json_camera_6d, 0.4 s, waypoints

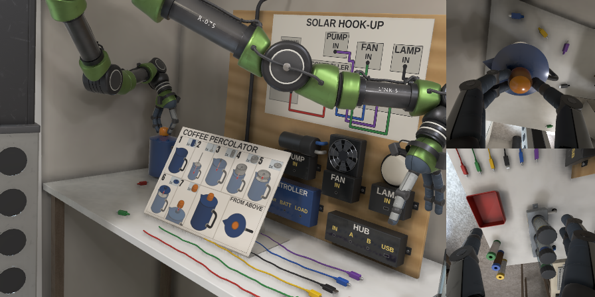R 390 128 1041, -8 97 24, 78 -8 61, 126, tips 0 -75 146, 12 74 147, -12 74 147. L -228 -74 1989, -8 97 22, 81 19 -56, 31, tips 0 25 145, 12 -23 146, -12 -23 146. Base. Camera 1382, 7 -97 -22
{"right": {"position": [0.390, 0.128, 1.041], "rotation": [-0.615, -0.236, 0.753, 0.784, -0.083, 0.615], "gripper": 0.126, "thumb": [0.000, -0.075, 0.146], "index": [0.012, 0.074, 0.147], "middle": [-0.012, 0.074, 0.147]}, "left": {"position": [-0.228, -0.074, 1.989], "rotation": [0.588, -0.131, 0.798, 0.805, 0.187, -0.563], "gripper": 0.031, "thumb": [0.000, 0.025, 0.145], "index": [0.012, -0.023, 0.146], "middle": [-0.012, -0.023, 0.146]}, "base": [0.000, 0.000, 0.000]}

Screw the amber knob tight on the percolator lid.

{"right": {"position": [0.390, 0.128, 1.042], "rotation": [-0.613, -0.237, 0.754, 0.785, -0.083, 0.613], "gripper": 0.126, "thumb": [0.000, -0.075, 0.146], "index": [0.012, 0.074, 0.147], "middle": [-0.012, 0.074, 0.147]}, "left": {"position": [-0.228, -0.074, 1.991], "rotation": [0.411, -0.164, 0.897, 0.908, 0.158, -0.387], "gripper": 0.042, "thumb": [0.000, 0.032, 0.145], "index": [0.012, -0.030, 0.146], "middle": [-0.012, -0.030, 0.146]}, "base": [0.000, 0.000, 0.000]}
